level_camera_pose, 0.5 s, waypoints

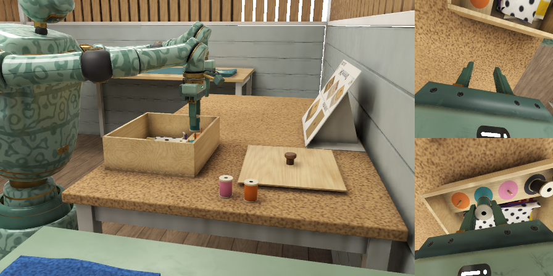R -39 289 1152, 0 100 -1, -24 0 -97, 33. L -29 240 1373, 0 100 0, -97 0 24, 46. Base. Camera 1202, 0 29 96, 100 0 0
R490572538500600499476500403033 L493560593500600500403500524046 B500500500

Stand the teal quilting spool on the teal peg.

R490575538501600499475499403029
